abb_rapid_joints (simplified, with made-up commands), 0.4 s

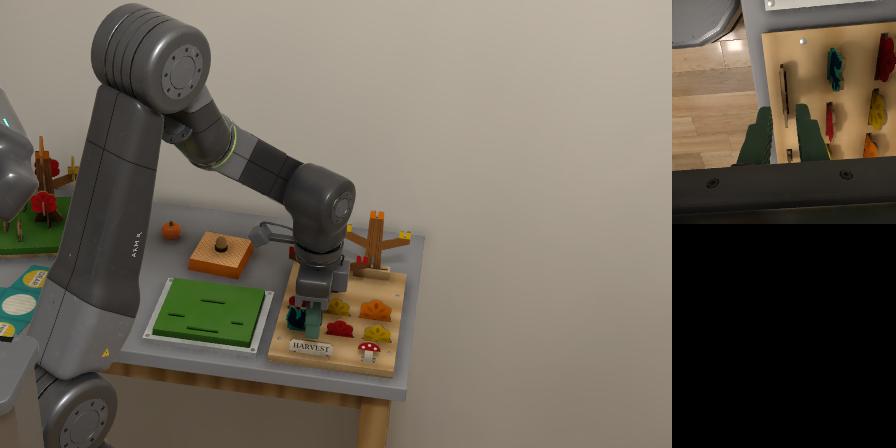R joints 32 31 99 0 50 -121, 386 -281 57, 0 0 -100, 100 -1 0, 20. Torso joints 394. Base. Camera -857 -395 1102, 82 6 -57, 12 -99 6
MoveAbsJ [31.9,31.4,98.9,-0.2,49.6,-121.2], v10, fine, tool0;
g_MoveTo 20.1;
Set_torso [394.2];
Set_base [0.0,0.0,0.0];

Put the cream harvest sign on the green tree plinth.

MoveAbsJ [31.8,31.7,99.3,-0.4,48.8,-120.7], v10, fine, tool0;
Set_base [0.0,0.1,0.0];
